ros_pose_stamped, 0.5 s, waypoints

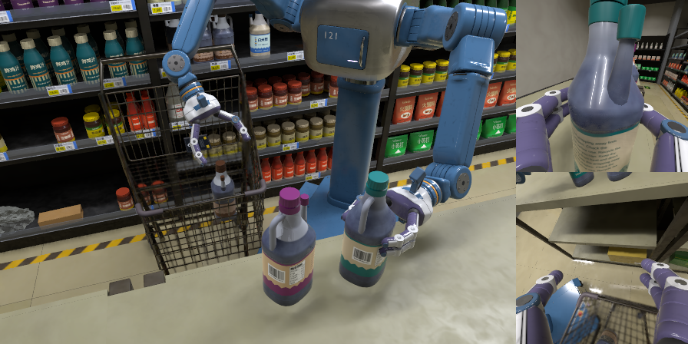R 639 -134 955, 19 65 -73, 84 -50 -22, 112, tips 0 -65 145, 12 63 147, -12 64 147. L 792 279 985, 90 -44 -2, -44 -90 0, 75, tips 0 46 145, 12 -47 146, -12 -47 147. Camera 1337 375 1499, -70 -41 -59, -49 87 -3
right_pose: {position: {x: 0.6387, y: -0.1335, z: 0.9545}, orientation: {x: -0.827, y: -0.428, z: -0.254, w: 0.263}}
right_gripper: {position: 0.1118}
right_thumb: {thumb_x: 0.0000, thumb_y: -0.0655, thumb_z: 0.1450}
right_index: {index_x: 0.0115, index_y: 0.0634, index_z: 0.1469}
right_middle: {middle_x: -0.0115, middle_y: 0.0635, middle_z: 0.1471}
left_pose: {position: {x: 0.7916, y: 0.2789, z: 0.9853}, orientation: {x: 0.697, y: -0.160, z: 0.681, w: 0.157}}
left_gripper: {position: 0.0755}
left_thumb: {thumb_x: 0.0000, thumb_y: 0.0458, thumb_z: 0.1447}
left_index: {index_x: 0.0115, index_y: -0.0467, index_z: 0.1465}
left_middle: {middle_x: -0.0115, middle_y: -0.0468, middle_z: 0.1466}

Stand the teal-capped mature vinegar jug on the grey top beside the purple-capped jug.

right_pose: {position: {x: 0.5692, y: -0.2040, z: 0.9234}, orientation: {x: -0.894, y: -0.406, z: -0.112, w: 0.151}}
right_gripper: {position: 0.1121}
right_index: {index_x: 0.0115, index_y: 0.0644, index_z: 0.1468}
right_middle: {middle_x: -0.0115, middle_y: 0.0639, middle_z: 0.1470}
left_pose: {position: {x: 0.7902, y: 0.2776, z: 0.9802}, orientation: {x: 0.699, y: -0.160, z: 0.679, w: 0.156}}
left_gripper: {position: 0.0604}
left_thumb: {thumb_x: 0.0000, thumb_y: 0.0068, thumb_z: 0.1355}
left_index: {index_x: 0.0115, index_y: -0.0093, index_z: 0.1390}
left_middle: {middle_x: -0.0115, middle_y: -0.0084, middle_z: 0.1385}
